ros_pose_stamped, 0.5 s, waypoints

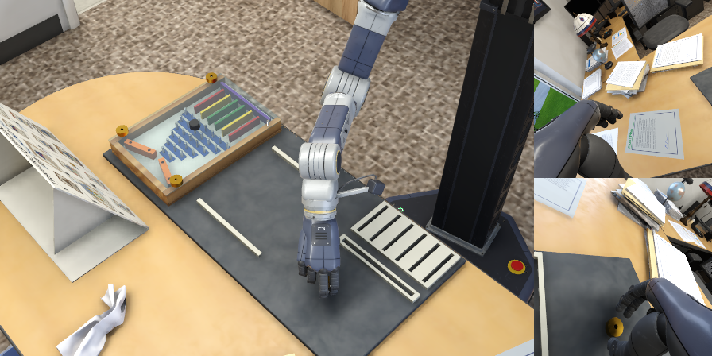R 540 -69 42, 0 0 -100, 84 55 0, 36, tips 15 21 124, 24 73 125, 6 72 125, -10 40 66, -21 39 60. L 371 335 413, 0 0 -100, -100 0 0, 96, tips 15 12 123, 21 -106 124, 4 -106 125, -13 -107 122, -28 -104 102. Base. Camera 1179 297 1189, -52 -40 -76, -58 82 -4
right_pose: {position: {x: 0.5398, y: -0.0692, z: 0.0417}, orientation: {x: -0.474, y: -0.880, z: -0.001, w: 0.001}}
right_gripper: {position: 0.0359}
right_thumb: {thumb_x: 0.0149, thumb_y: 0.0214, thumb_z: 0.1242}
right_index: {index_x: 0.0239, index_y: 0.0725, index_z: 0.1254}
right_middle: {middle_x: 0.0065, middle_y: 0.0721, middle_z: 0.1250}
right_ring: {ring_x: -0.0099, ring_y: 0.0405, ring_z: 0.0658}
right_little: {little_x: -0.0215, little_y: 0.0389, little_z: 0.0596}
left_pose: {position: {x: 0.3708, y: 0.3347, z: 0.4130}, orientation: {x: 0.707, y: -0.707, z: 0.000, w: 0.002}}
left_gripper: {position: 0.0960}
left_thumb: {thumb_x: 0.0150, thumb_y: 0.0120, thumb_z: 0.1231}
left_index: {index_x: 0.0211, index_y: -0.1056, index_z: 0.1242}
left_middle: {middle_x: 0.0040, middle_y: -0.1062, middle_z: 0.1253}
left_ring: {ring_x: -0.0125, ring_y: -0.1069, ring_z: 0.1215}
left_little: {little_x: -0.0281, little_y: -0.1044, little_z: 0.1022}
base: {forward: 0.0000, left: 0.0000, turn_left: 0.000}

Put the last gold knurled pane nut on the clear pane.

right_pose: {position: {x: 0.5399, y: -0.0695, z: 0.0288}, orientation: {x: -0.474, y: -0.880, z: -0.001, w: 0.000}}
right_gripper: {position: 0.0203}
right_thumb: {thumb_x: 0.0150, thumb_y: 0.0282, thumb_z: 0.1242}
right_index: {index_x: 0.0239, index_y: 0.0629, index_z: 0.1254}
right_middle: {middle_x: 0.0065, middle_y: 0.0630, middle_z: 0.1250}
right_ring: {ring_x: -0.0100, ring_y: 0.0404, ring_z: 0.0649}
right_little: {little_x: -0.0213, little_y: 0.0389, little_z: 0.0596}
left_pose: {position: {x: 0.3708, y: 0.3349, z: 0.4130}, orientation: {x: 0.707, y: -0.707, z: -0.001, w: 0.002}}
